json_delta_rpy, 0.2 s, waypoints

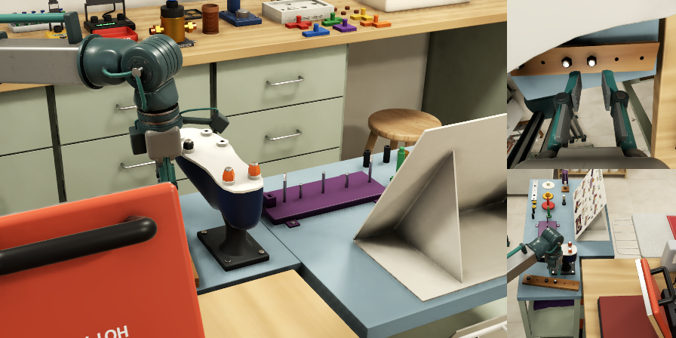R 578 -626 102, 7 -1 -100, -21 -98 0, 26. Base. Camera 215 -1620 667, 41 80 -44, 89 -46 1

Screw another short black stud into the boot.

{"arm": {"position": {"x": -0.9, "y": 0.4, "z": -35.0}, "rotation": {"roll": -0.1, "pitch": 0.0, "yaw": 0.7}}, "base": {"forward": -0.2, "left": 0.0, "turn_left": 0.0}}
